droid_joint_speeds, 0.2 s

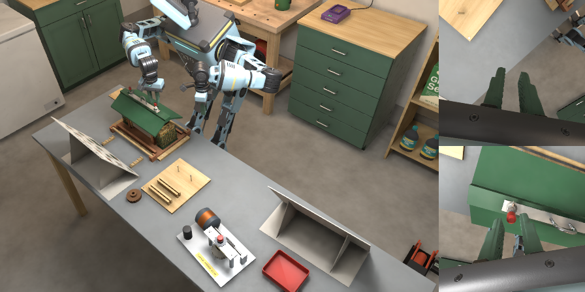R joints 132 -7 -97 68 -70 89 43, 481 103 282, 0 0 -100, 52 -86 0, 24. L joints 144 72 -100 116 -73 103 -12, 403 368 316, 0 0 -100, -84 -54 0, 20. Torso joints 432. Base. Camera 1303 1346 1440, -50 -49 -72, -68 73 -3

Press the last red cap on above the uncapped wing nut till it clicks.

[0.20, 0.18, 0.15, 0.10, 0.12, 0.21, -0.03, 0.78, 0.00, -0.01, 0.00, 0.00, 0.00, 0.00, 0.01, 0.82, 0.000, 0.000, 0.000, 0.00]
